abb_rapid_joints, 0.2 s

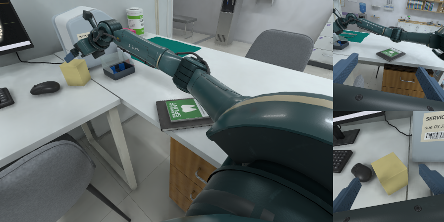R joints 78 37 -56 58 -110 46 -4, 763 -297 930, 83 26 -49, 29 -96 0, 110. L joints 30 38 -10 132 -70 62 -32, 341 63 1000, 5 -100 -7, -99 -4 -11, 110. Torso joints 222. Camera 86 -63 1160, 52 -57 -64, -74 -67 0
T_ROB_R: MoveAbsJ [78.1,37.1,-56.2,57.5,-109.5,45.9,-3.6], vmax, fine, tool0;
T_ROB_R: g_MoveTo 110.0;
T_ROB_L: MoveAbsJ [29.9,37.8,-10.0,132.0,-69.9,61.6,-32.5], vmax, fine, tool0;
T_ROB_L: g_MoveTo 110.0;
Set_torso [222.4];

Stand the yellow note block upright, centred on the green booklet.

T_ROB_R: MoveAbsJ [77.1,33.8,-56.5,52.1,-109.4,42.9,-6.1], vmax, fine, tool0;
